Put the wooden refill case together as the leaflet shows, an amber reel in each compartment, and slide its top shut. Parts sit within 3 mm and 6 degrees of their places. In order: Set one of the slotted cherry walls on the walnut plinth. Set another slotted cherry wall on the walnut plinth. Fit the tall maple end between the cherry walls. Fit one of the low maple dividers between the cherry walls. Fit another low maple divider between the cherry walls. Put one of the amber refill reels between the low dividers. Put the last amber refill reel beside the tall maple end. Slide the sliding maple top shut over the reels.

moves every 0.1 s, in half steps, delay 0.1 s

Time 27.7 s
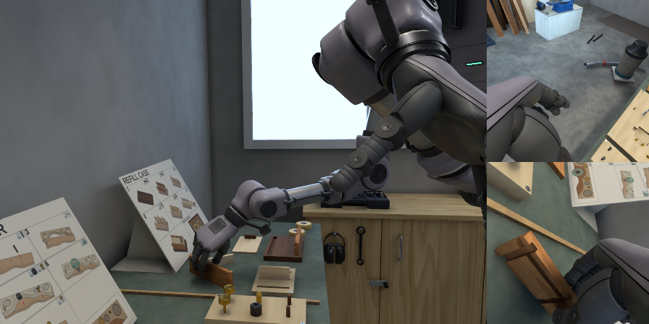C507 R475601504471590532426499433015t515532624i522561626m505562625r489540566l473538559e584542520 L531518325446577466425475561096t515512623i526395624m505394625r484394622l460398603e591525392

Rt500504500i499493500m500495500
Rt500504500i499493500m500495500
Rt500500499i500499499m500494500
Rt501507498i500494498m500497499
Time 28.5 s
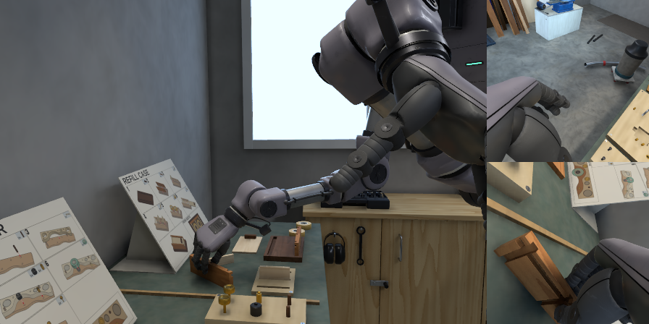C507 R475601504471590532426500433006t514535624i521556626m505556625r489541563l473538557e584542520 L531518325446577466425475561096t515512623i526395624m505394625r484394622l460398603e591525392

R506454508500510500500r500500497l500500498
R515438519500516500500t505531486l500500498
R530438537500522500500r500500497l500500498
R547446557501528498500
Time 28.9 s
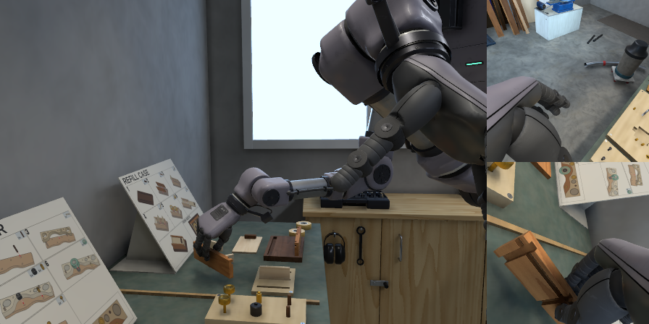C507 R479590508474590534419499441006t514535624i521556626m505556625r489541560l473538555e589543522 L531518324446577466425475561096t515512623i526395624m505394625r484394622l460398603e591525392

R561460572501534498500r500501497l500501498
R565476579502538501500
R567490580502540501500
R565496579500540500500r500501499l500501498
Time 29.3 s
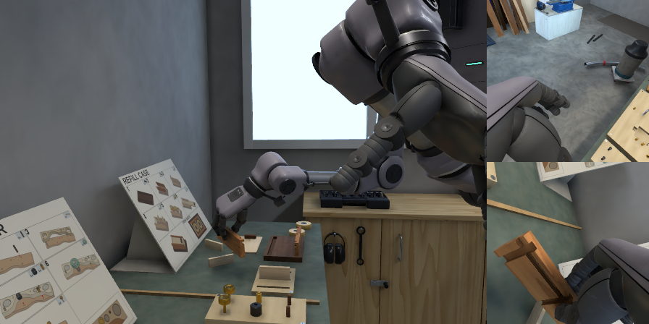C507 R492584524484590540407499464006t514535624i521556626m505556625r488541557l473539553e601543531 L531518325446577466425475561096t515512623i526395624m505394625r484394622l460398603e591525392

R565500579500540500500
R567502582503540499500
R568502582503540499500
R568502582501538498500
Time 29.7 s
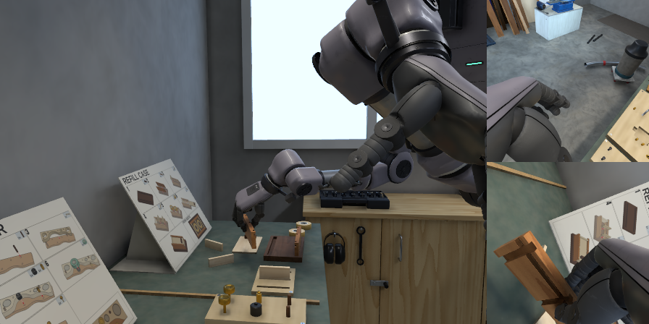C507 R506584540496590543400499491006t514535624i521556626m505556625r488542556l472539551e611540543 L531518325446577466425475561096t515512623i526395624m505394625r484394622l460398603e592525392

R568508582500536500500
R565512579500532500500
R555524565503526499500
R538538547503518499500
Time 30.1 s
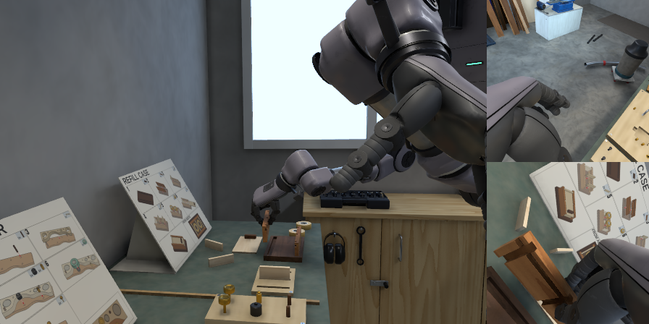C507 R520586556506590542401500514006t514535624i521556626m505556625r488542556l472539551e618534557 L531518325446577466425475561096t515512623i526395624m505394625r484394622l460398603e591525392

R521544526500510500500
R510540509500504500500
R501528503
hold
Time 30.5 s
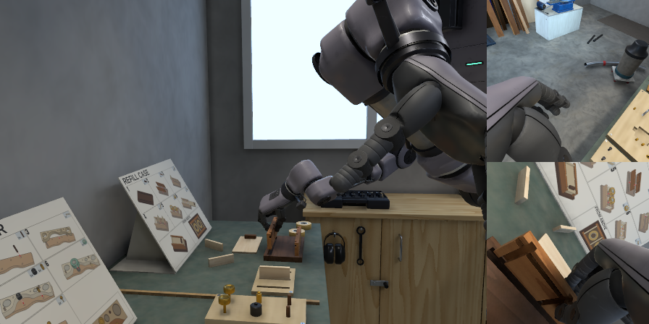C507 R523594560508590542402500518006t514535624i521556626m505556625r488542556l472539551e620533557 L531518325446577466425475561096t515512623i526395624m505394625r484394622l460398603e591525392

hold
R500500500
hold
R501502498501500503500
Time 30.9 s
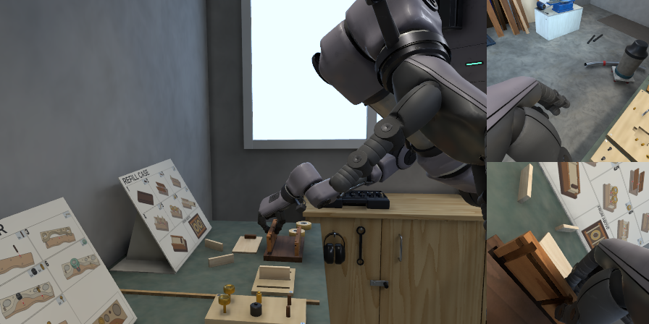C507 R523595560508590543402500518006t514535624i521556626m505556625r488542556l472539551e620533557 L531518325446577466425475561096t515512623i526395624m505394625r484394622l460398603e591525392

R501506498504498508500
R501506498504496508500
R502504501
hold
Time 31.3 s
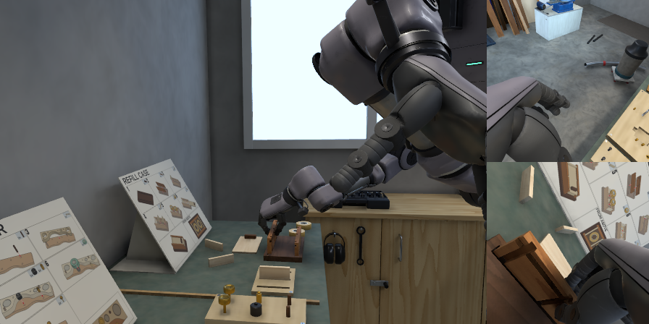C507 R523596559503590544401495517006t514535624i521556626m505556625r488542556l472539551e621534556 L531518325446577466425475561096t515512623i526395624m505394625r484394622l460398603e591525392

R500500500
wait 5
R499500502499498502500
hold
R499504502
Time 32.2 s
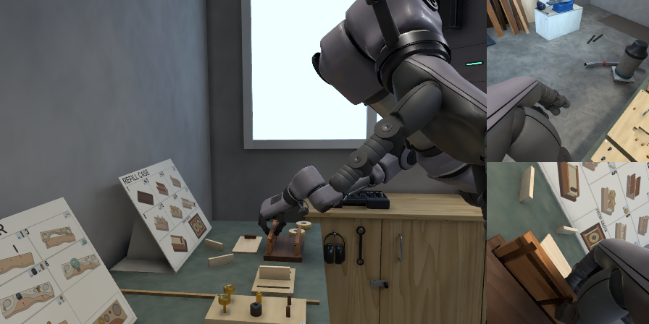C507 R523596560502590544401495516006t514535624i521556626m505556625r488542556l472539551e621533557 L531518325446577466425475561096t515512623i526395624m505394625r484394622l460398603e591525392

R498506499
R499506497
R501506498
R501508498
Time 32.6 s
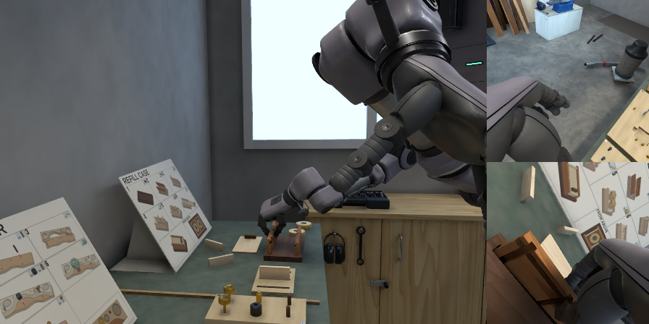C507 R522597559502590544401495516006t514535624i521556626m505556625r488542556l472539551e621534556 L531518325446577466425475561096t515512623i526395624m505394625r484394622l460398603e591525392

R501508498498500499500
R500506500496500501500
R499506502496500501500
R499508502496500501500
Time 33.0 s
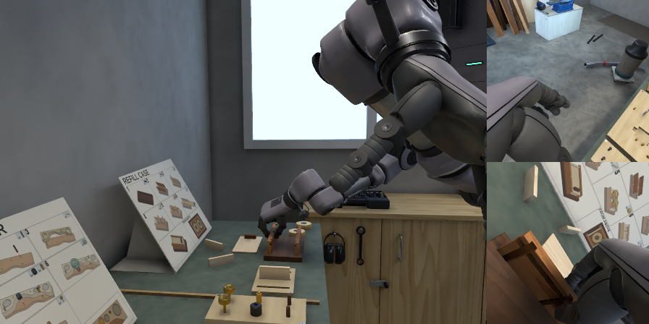C507 R522598559502590543401495516006t514535624i521556626m505556625r488542556l472539551e621533556 L531518325446577466425475561096t515512623i526395624m505394625r484394622l460398603e591525392

R499506502496500501500t506531487i498481492r500501499l500501499
R501504503
hold
R500502500
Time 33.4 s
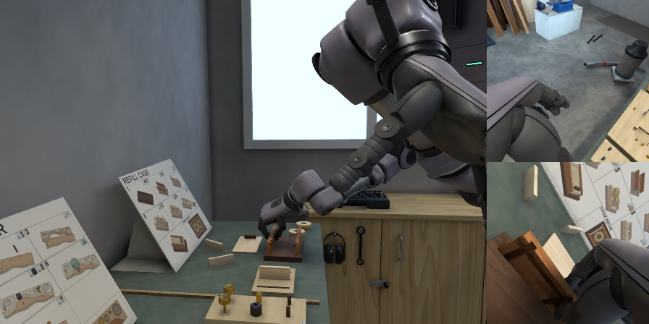C507 R522599559502591541401495516006t515535624i521556626m505556625r488543555l472540550e621533557 L531518325446577466425475561096t515512623i526395624m505394625r484394622l460398603e591525392

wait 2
Rt503516494i499490496m500493496
Rt500500499i500499500m500499500
Rt500499500i500501500m500501500
hold
Rt501500500i500501500m500501500
Ri500501500m500501500
Rt500496500i500505500m500505500r500500501
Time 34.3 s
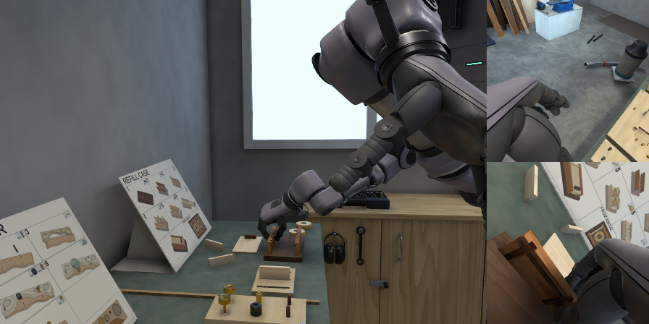C507 R522600559502591541401495516011t515532625i521558627m505558626r488543555l472540550e621533557 L531518325446577466425475561096t515512623i526395624m505394625r484394622l460398603e591525392

Rt500493500i501510499m500508500r500498505l500499504
Rt500495500i501507499m500506500r500499505l500499505
Rt500499500r500499505l500499505
Ri500500499r500499505l500499505
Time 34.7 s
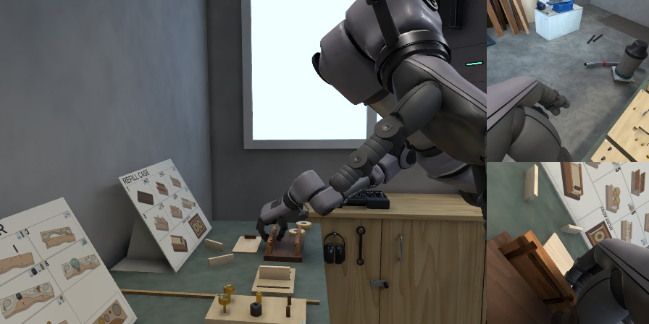C507 R522600559502591541401495516024t515527625i522566625m505565625r488542560l473539555e621533557 L531518325446577466425475561096t515512623i526395624m505394625r484394622l460398603e591525392

Ri500499500r500499505
Rr500499504l500499503
Rr500499502
hold
hold
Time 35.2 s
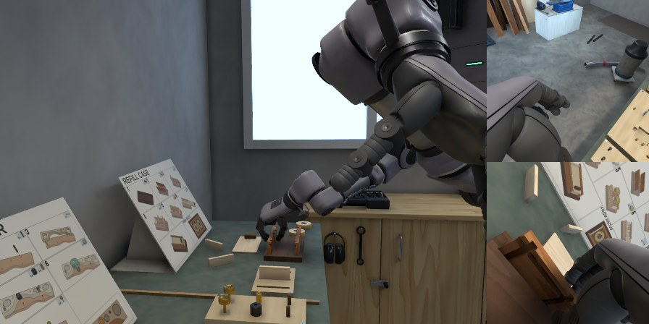C507 R522600559502591541401495516022t515528625i522565625m505565625r489540566l473538559e621533557 L531518325446577466425475561096t515512623i526395624m505394625r484394622l460398603e591525392

R500482500t500499500i500501500m500501500
R500462500
R501446496500494500500
R499440489500486500500
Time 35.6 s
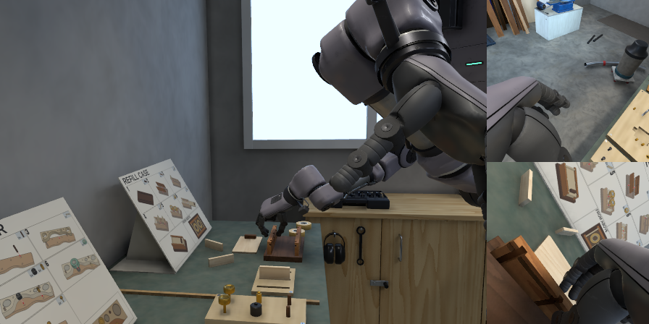C507 R522593559501591541401495514023t515527625i522566625m505566625r489540566l473538559e622531560 L531518325446577466425475561096t515512623i526395624m505394625r484394622l460398603e591525392

R499446470500476500500
R498460453498468499500
R500474441499464497500
R499484443499462497500
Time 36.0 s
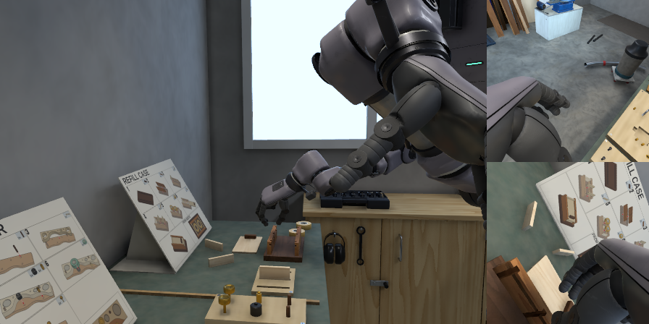C507 R522584551493592540400495494024t515527625i522566625m505566625r489540566l473538559e625530561 L531518325446577466425475561096t515512623i526395624m505394625r484394622l460398603e591525392

R496488444498462499500
R498492447498462499500
R500496448498462499500
R498498447499460497500
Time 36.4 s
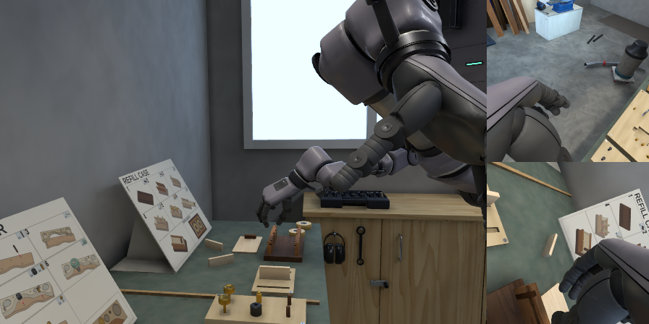C507 R521582539483592536406496467024t515527625i522566625m505566625r489540566l473538559e628531556 L531518325446577466425475561096t515512623i526395624m505394625r484394622l460398603e591525392

R499500451499462497500
R497498451499460497500
R499500451499462497500
R499500451499462497500
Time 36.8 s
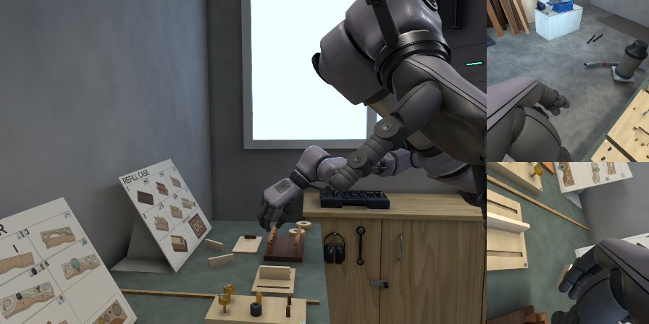C507 R521582529476592531418498442024t515527625i522566625m505566625r489540566l473538559e628533552 L531518325446577466425475561096t515512623i526395624m505394625r484394622l460398603e591525392

R499500451498462499500
R499500449499460497500
R499502449499460497500
R497502449499462497500
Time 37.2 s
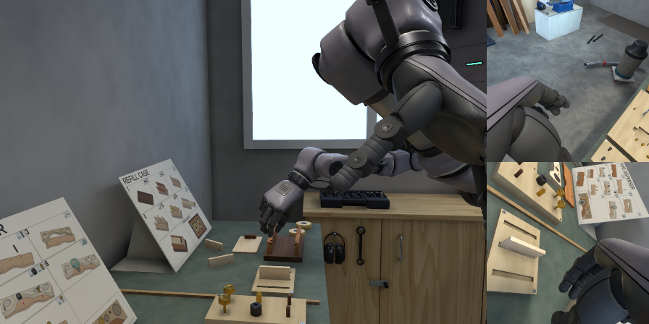C507 R520582520470592524434498425024t515527625i522566625m505566625r489540566l473538559e627534550 L531518325446577466425475561096t515512623i526395624m505394625r484394622l460398603e591525392

R495504448499462497500
R496504446499462497500
R496506446501462498500
R498508445501464498500
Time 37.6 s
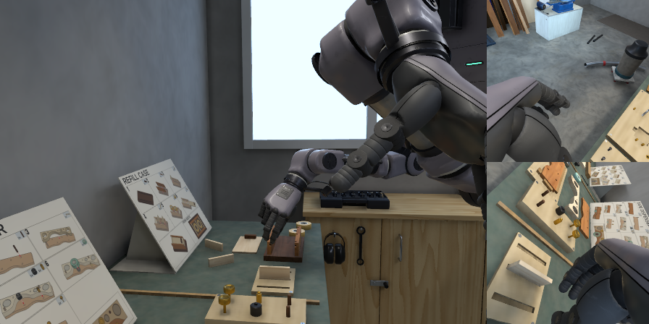C507 R519583507465593514460499408024t515527625i522566625m505566625r489540566l473538559e621538544 L531518325446577466425475561096t515512623i526395624m505394625r484394622l460398603e591525392

R497512449499470497500
R497516455499474497500
R499518470501480498500
R499518483501486498500
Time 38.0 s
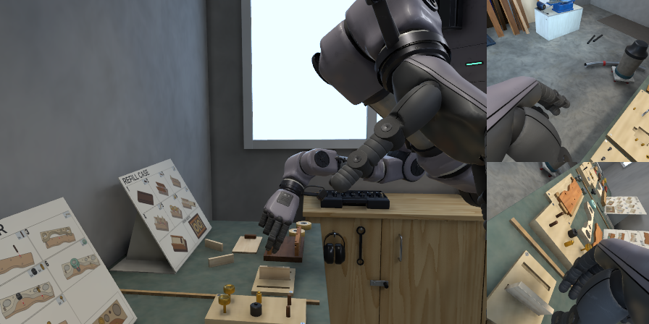C507 R519586498464593508478500402024t515527625i522566625m505566625r489540566l473538559e617540537 L531518324446577466425475561096t515512623i526395624m505394625r484394622l460398603e591525392

hold
hold
R500500500
hold
R500504500
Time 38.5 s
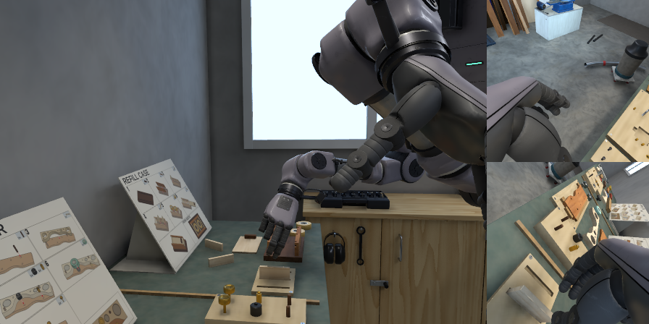C507 R519588497464593507481500402024t515527625i522566625m505566625r489540566l473538559e616541537 L531518325446577466425475561096t515512623i526395624m505394625r484394622l460398603e591525392

R502516501500498500500
R502530501
R502538501500498500500
R500540500500498500500
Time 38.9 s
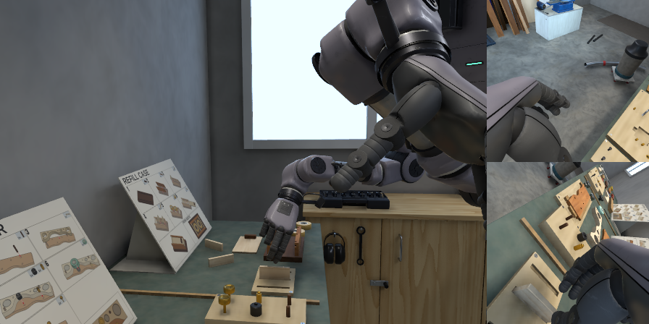C507 R519593497464593506482500402024t515527625i522566625m505566625r489540566l473538559e616541537 L531518325446577466425475561096t515512623i526395624m505394625r484394622l460398603e591525392

R500534500
R500526500
R502522501
R500520500
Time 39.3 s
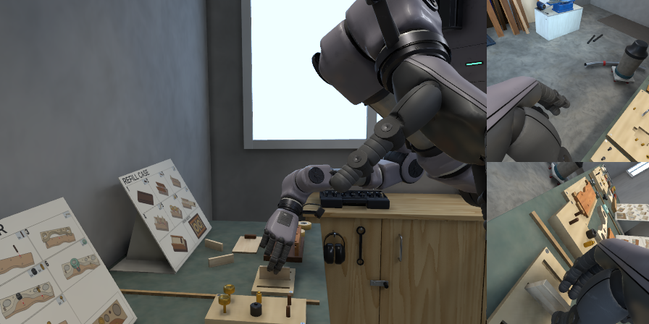C507 R519599497464593506483500401024t515527625i522566625m505566625r489540566l473538559e615541536 L531518325446577466425475561096t515512623i526395624m505394625r484394622l460398603e591525392

R500512500
hold
hold
Rt500503500i500498500m500498500
Rt500506500i499494500m500495500
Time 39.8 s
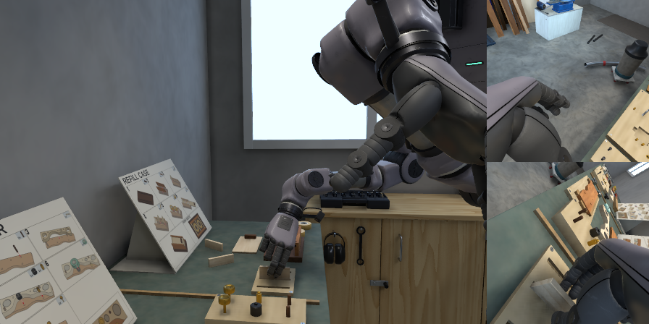C507 R519601497464593506483500401023t515528625i522566625m505566625r489540566l473538559e615541536 L531518325446577466425475561096t515512623i526395624m505394625r484394622l460398603e591525392

Rm500495500
Rt500505500i499494500m500494500
Rt500505500i499494500m500494500
Rt500505500i499494500m500494500
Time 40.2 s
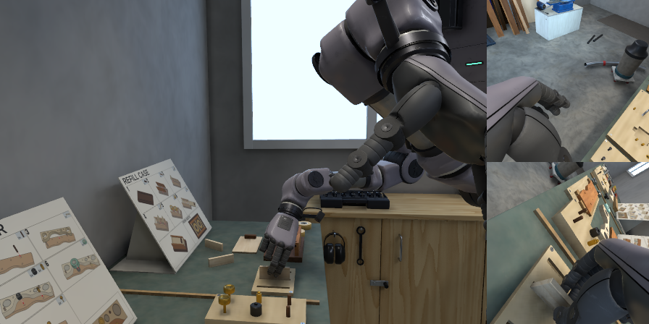C507 R519601497464593506483500401009t515534625i521558626m505559626r489540566l473538559e615541536 L531518325446577466425475561096t515512623i526395624m505394625r484394622l460398603e591525392

Rt500505500i499494500m500494500
Rt500501500i500498500m500497500
Rt501513496i499493497m500495497r500500499
Rt503524490i499488495m500490494r500500497l500500497
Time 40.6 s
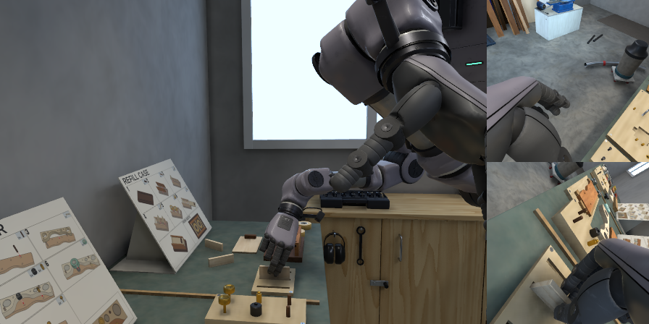C507 R519600497464593506483500401005t515536625i521555626m505555626r489540566l473538559e615541536 L531518325446577466425475561096t515512623i526395624m505394625r484394622l460398603e591525392

R500498500t504533484i499484492m500486491
R500480500t504531485r500500497
R499460502t504531485i499483492m500485492r500500497l500500498
R501440509l500500498
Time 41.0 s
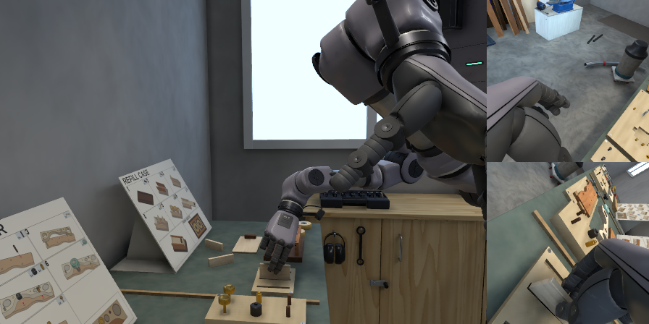C507 R519597497464593506483500401002t514538624i521555625m505555625r489540562l473538556e616541536 L531518325446577466425475561096t515512623i526395624m505394625r484394622l460398603e591525392

R504426520497498501500r500500497l500500498
R508424547
R515434572496500501500r500501497l500501498
R523454595496500501500
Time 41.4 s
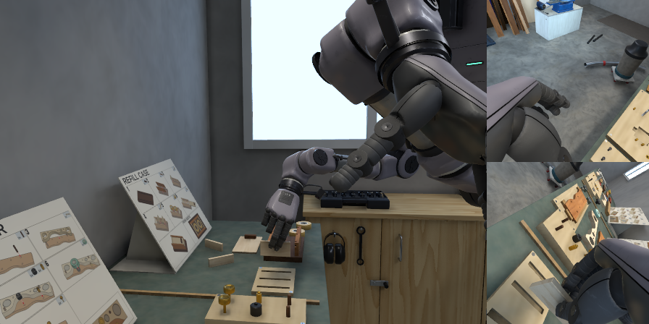C507 R521582505463593505483498401002t514538624i521555625m505555625r489540559l473538554e616536554 L531518324446577466425475561096t515512623i526395624m505394625r484394622l460398603e591525392

R527476607496498501500
R526494611496498501500t505530486r500501498l500501498
R524504604496498501500
R520514590496500501500
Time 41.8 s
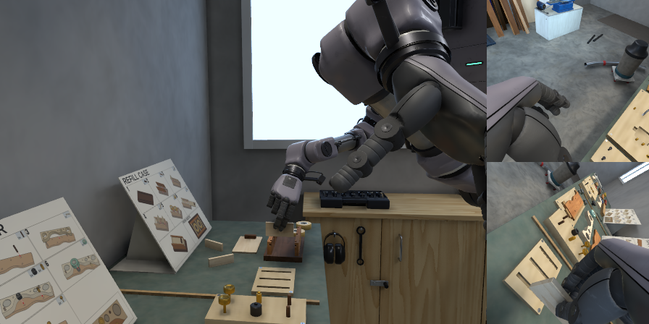C507 R525579524463593502484496401002t514538624i521555625m505555625r488541557l472539552e612516584 L531518325446577466425475561096t515512623i526395624m505394625r484394622l460398603e591525392

R517520572
R512526543497500501500
R506528521
R502520507
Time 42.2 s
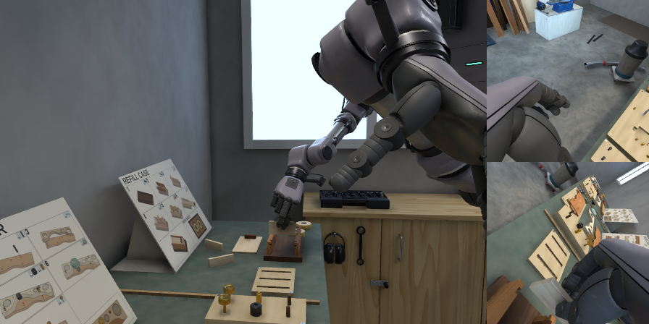C507 R529584537463593500484493401002t515538624i521555625m505555625r488542556l472540551e605495599 L531518325446577466425475561096t515512623i526395624m505394625r484394622l460398603e591525392

hold
hold
hold
R501508498505500497500
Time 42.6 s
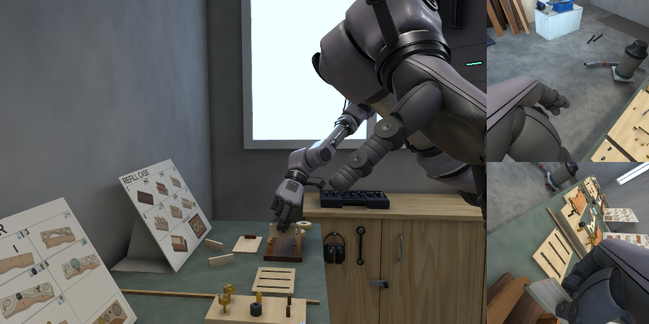C507 R529585537463593500485493401002t515538624i521555625m505555625r488542556l472540551e605496599 L531518325446577466425475561096t515512623i526395624m505394625r484394622l460398603e591525392

R501514496510500495500
R501512496509500497500
hold
hold
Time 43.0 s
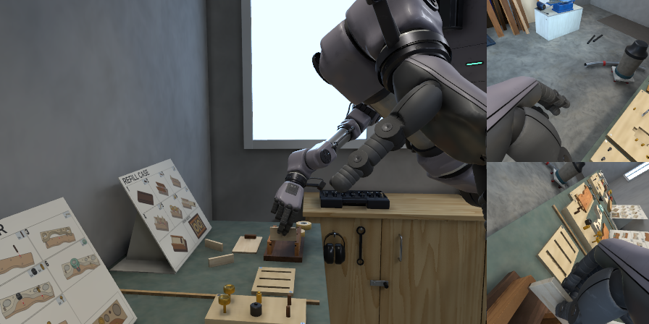C507 R529587537464593505485499401002t515538624i521555625m505555625r488542556l472540551e608501595 L531518324446577466425475561096t515512623i526395624m505394625r484394622l460398603e591525392

R500500500
hold
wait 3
R500500500497502501500
R500502500
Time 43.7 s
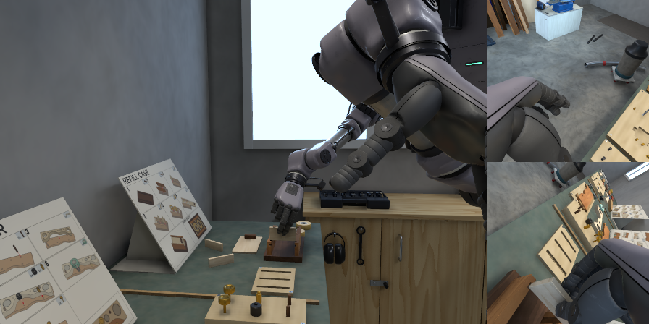C507 R529587537464593505484499401002t515538624i521555625m505555625r488542556l472540551e608501595 L531518325446577466425475561096t515512623i526395624m505394625r484394622l460398603e591525392

R501504503
R500506500
R500508500
R500510500
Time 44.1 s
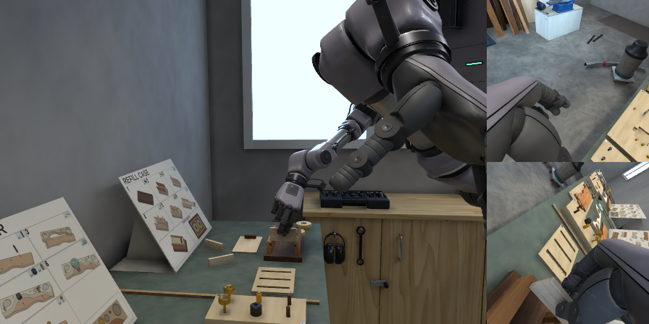C507 R529588537464593504484498401002t515538624i521555625m505555625r488542556l472540551e609503594 L531518325446577466425475561096t515512623i526395624m505394625r484394622l460398603e591525392

R500510500
R500512500
R500512500
R500512500
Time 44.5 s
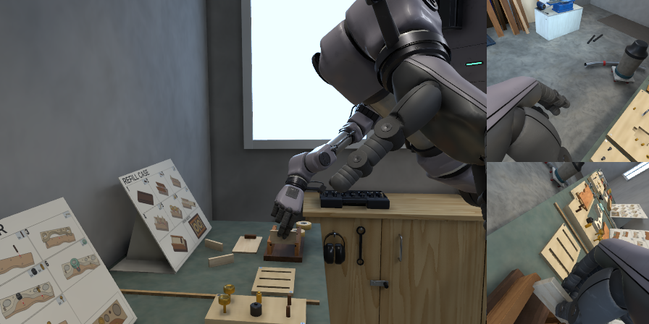C507 R529591537464593504484498401002t515538624i521555625m505555625r488542556l472540551e610505593 L531518325446577466425475561096t515512623i526395624m505394625r484394622l460398603e591525392

R500512500
R500512500
R500510500
R498510499
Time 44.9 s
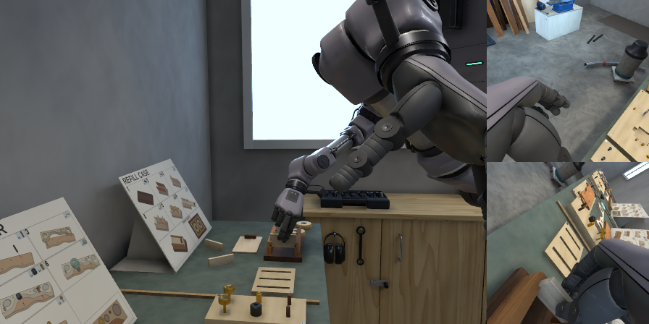C507 R529593537464593504484498401002t515538624i521555625m505555625r488542556l472540551e611508591 L531518325446577466425475561096t515512623i526395624m505394625r484394622l460398603e591525392

R500512500
R500512500
R500510500
R500510500
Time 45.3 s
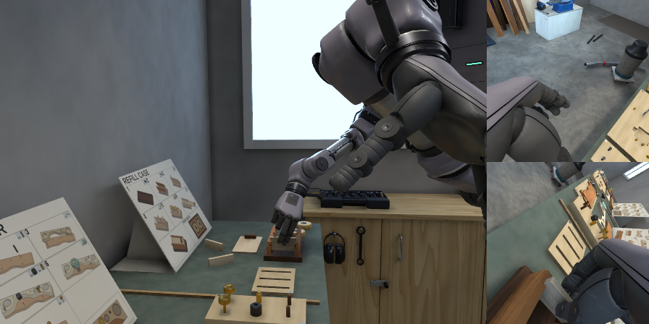C507 R529595537464593504484498401002t515538624i521555625m505555625r488542556l472540551e612510589 L531518325446577466425475561096t515512623i526395624m505394625r484394622l460398603e591525392

R500508500
R500508500
R500506500
R500506500
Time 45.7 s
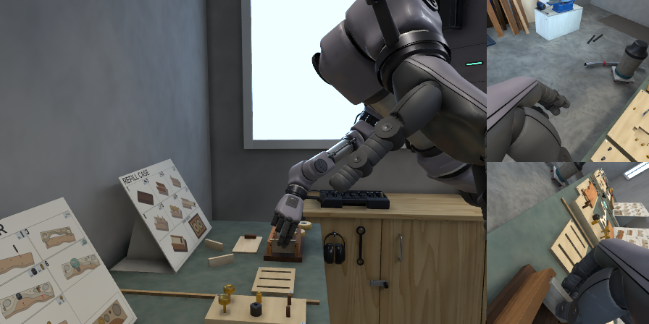C507 R529597537464593504484498401002t515538624i521555625m505555625r488542556l472540551e612512588 L531518325446577466425475561096t515512623i526395624m505394625r484394622l460398603e591525392

R500504500
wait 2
Rt503516494i499491497m500492496r500501500
R500502500t501500500i500499500m500499500r500500499
Rt500499500i500501500m500501500r500499500
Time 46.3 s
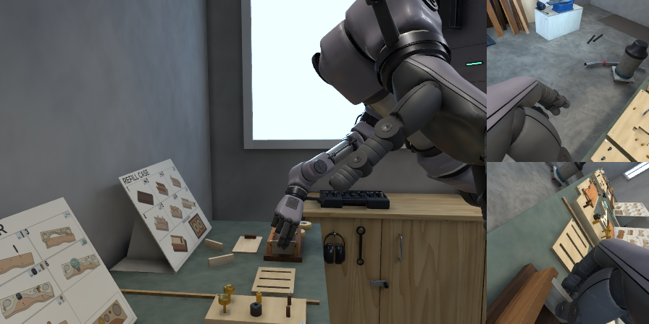C507 R529597537464593504484498401003t515538624i521556626m505555625r488542556l472540551e613512587 L531518325446577466425475561096t515512623i526395624m505394625r484394622l460398603e591525392

Rr500499500
Rt500500499i500501500m500501500
Ri500501500m500501500
Rt500496500i500505500m500505500r500500501
Rt500494500i501507499m500507499r500499505l500499504
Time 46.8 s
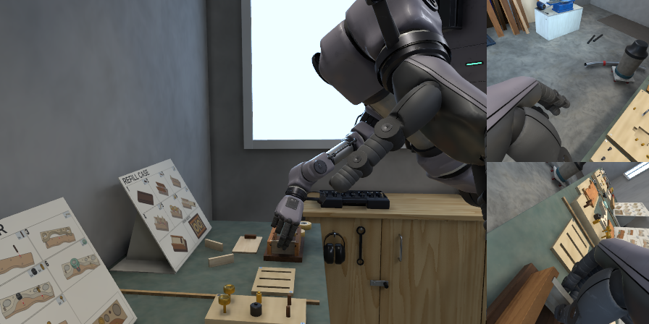C507 R529598537464593504484498401007t515535624i521558626m505557626r488541556l472540551e613512587 L531518325446577466425475561096t515512623i526395624m505394625r484394622l460398603e591525392

Ri500505499m500505499r500499505
Rt500498500i500502500m500502500r500498506l500499505
Rr500500506l500499505
hold
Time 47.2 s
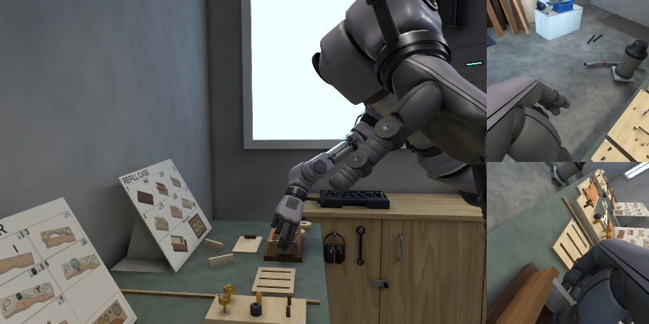C507 R529598537464593504484498401018t515530624i522563625m505563625r489540562l473538556e613512587 L531518325446577466425475561096t515512623i526395624m505394625r484394622l460398603e591525392

Rl500499503
hold
Rr500500501
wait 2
R500484500t500498500i500503500m500503500
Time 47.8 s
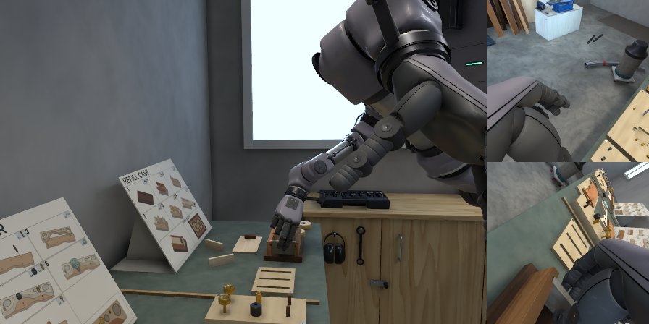C507 R529598537464593504484498401017t515531624i522563626m505563625r489540566l473537559e613512587 L531518325446577466425475561096t515512623i526395624m505394625r484394622l460398603e591525392

R499464502
R491446501502496501500m500502500
R478440497500492500500
R449452490499482502500
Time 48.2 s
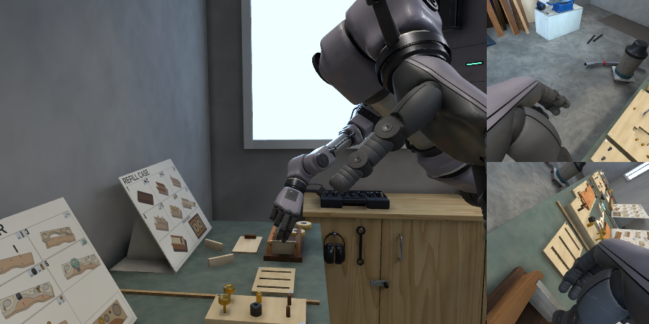C507 R527588537464593503486498401022t515529624i522566626m505565625r489540566l473537559e607503594 L531518325446577466425475561096t515512623i526395624m505394625r484394622l460398603e591525392

R423470486501472503500
R405484483501466503500
R407492483502464501500
R409498484500462500500
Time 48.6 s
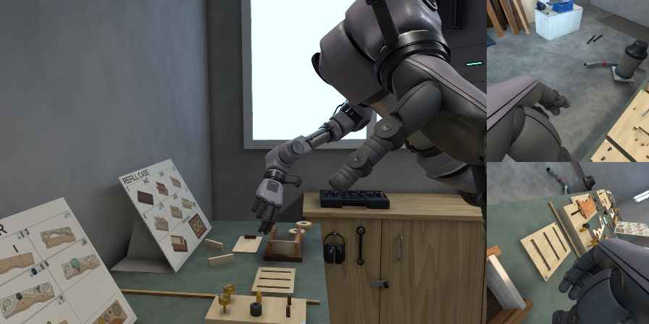C507 R510584534462593496508499400022t515529624i522566626m505565625r489540566l473537559e592509590 L531518325446577466425475561096t515512623i526395624m505394625r484394622l460398603e591525392

R413502483499462502500
R413506483501464503500
R417512484501468503500
R426520487502472501500
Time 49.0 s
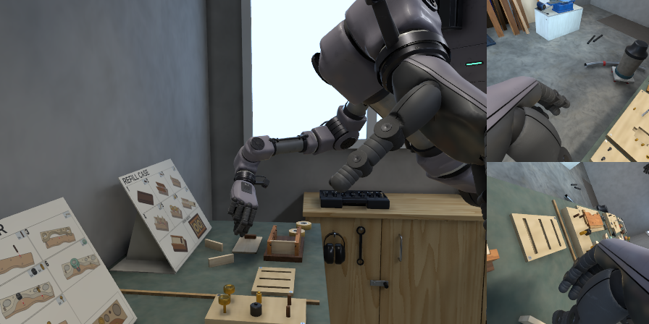C507 R492585530463592487533499406022t515529624i522566626m505565625r489540566l473537559e576522573 L531518325446577466425475561096t515512623i526395624m505394625r484394622l460398603e591525392

R440526490502478501500
R464528493502486501500
R482528497502490501500
R494518498
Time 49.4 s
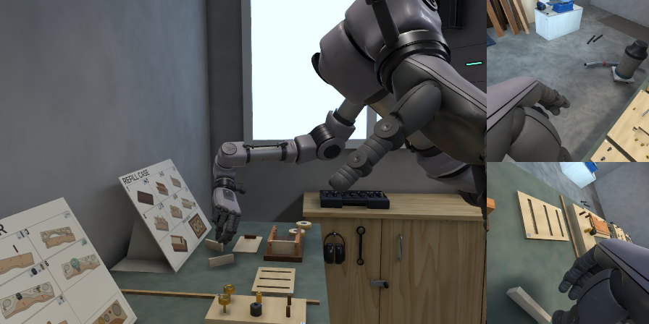C507 R483591528465592482545500411022t515529624i522566626m505565625r489540566l473537559e564526560 L531518325446577466425475561096t515512623i526395624m505394625r484394622l460398603e591525392

hold
hold
R499502502500500500500
hold
